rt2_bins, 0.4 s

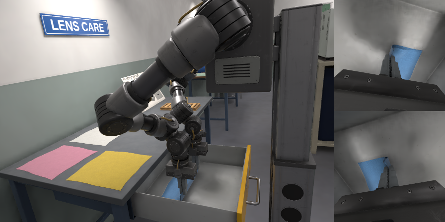R 255 -77 739, 0 0 -100, -100 2 0, 2. L 259 111 738, 0 0 -100, 100 -2 0, 3. Base. Camera -13 806 1288, 39 -88 -28, -92 -37 -10

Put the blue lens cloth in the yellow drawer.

0 115 128 116 128 128 128 255 115 128 115 128 128 128 243 128 128 128
